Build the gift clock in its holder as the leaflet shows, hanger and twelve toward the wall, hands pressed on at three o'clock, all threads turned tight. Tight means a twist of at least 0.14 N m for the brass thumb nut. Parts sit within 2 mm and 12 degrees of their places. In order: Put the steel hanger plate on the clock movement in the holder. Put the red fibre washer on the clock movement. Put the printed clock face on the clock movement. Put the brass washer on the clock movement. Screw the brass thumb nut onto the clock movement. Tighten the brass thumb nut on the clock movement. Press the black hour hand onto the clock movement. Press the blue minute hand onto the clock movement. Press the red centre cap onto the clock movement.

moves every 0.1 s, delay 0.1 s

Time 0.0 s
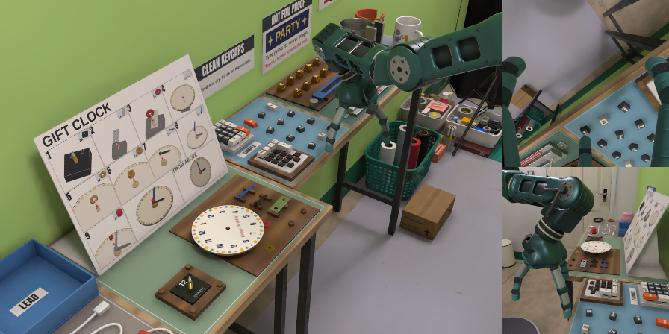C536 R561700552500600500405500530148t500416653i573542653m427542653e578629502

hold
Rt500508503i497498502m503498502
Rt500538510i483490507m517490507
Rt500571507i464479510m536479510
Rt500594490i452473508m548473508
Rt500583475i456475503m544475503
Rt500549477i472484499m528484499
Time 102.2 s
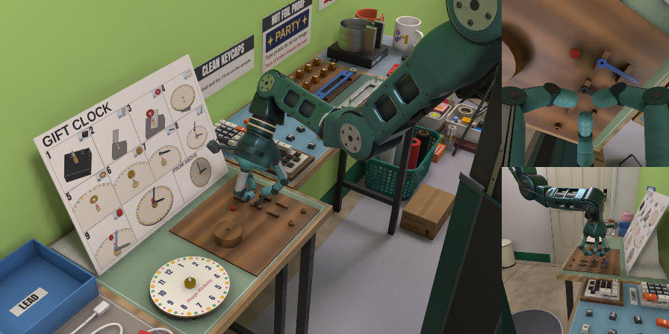C536 R502708502500600500560500580020t500481636i516509636m484509636e550640463

R500515499
R500512500
R500507500
R501503499
hold
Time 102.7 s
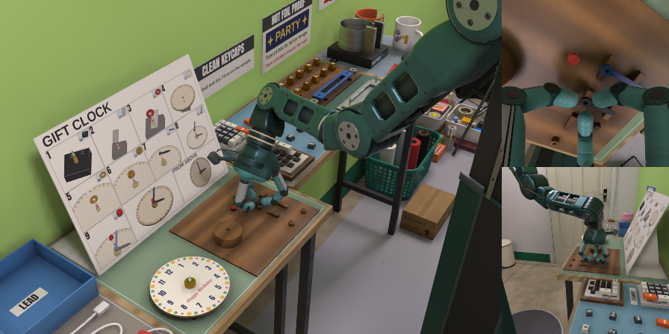C536 R502714502500600500561500579020t500481636i516509636m484509636e549640464

hold
R500500500t500503500i498499500m502499500
Rt500505500i496498500m504498500
Rt500505500
Rt500504500i496497500m504498500
Rt500504500i496497500m504498500
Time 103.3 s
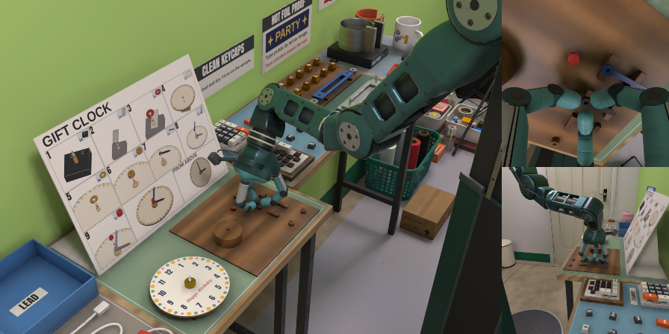C536 R502714502500600500561500579013t500486636i513508636m486508636e550640463

R500500500t500504500i496498500m504498500
Rt500504500i496497500m504498500
Rt500499500i499500500m501500500
Rt500504496i493496494m507496494
Rt500510492i486492488m513492488
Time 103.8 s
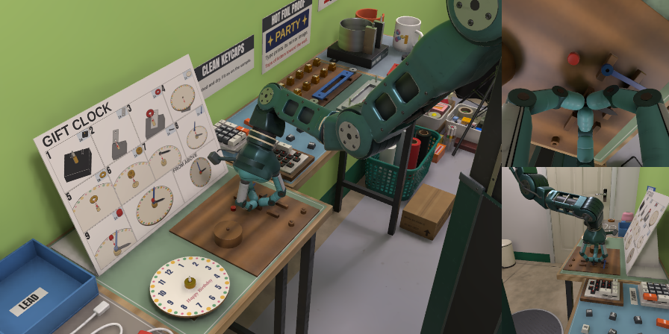C536 R502714502499600500561500579006t500489637i510506638m489506637e550640463

R500500500t500513490i482490483m518490484
R500497500t500511492i484491486m515491487
R500493500
R499490498
R498489495
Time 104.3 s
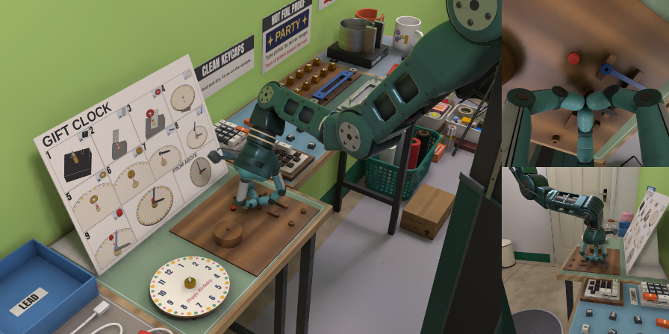C536 R502713502500600500561500579006t500489636i510505637m489506637e550640463

R493489486
R487490476
R482493465
R478494458
R477495454
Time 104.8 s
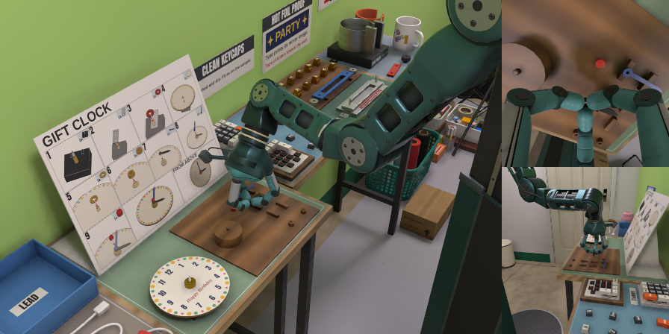C536 R497708492500600500561500579006t500489636i510505637m489506637e550644456

R477495454
R477496454
R476495454
R477495454
R477495455
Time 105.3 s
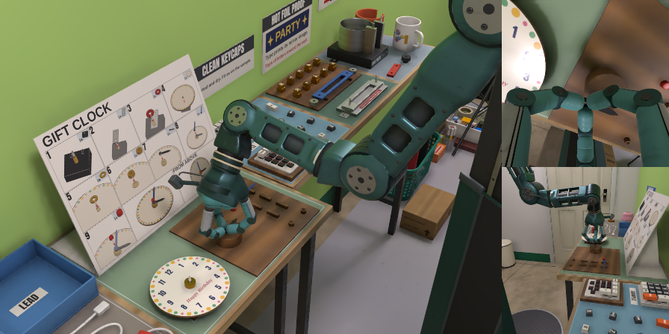C536 R484705468500600500561500579006t500489636i510505637m489506637e549647444

R477496456
R478496457
R483496466t500512490i484491485m516491486
R488497476
R492498486
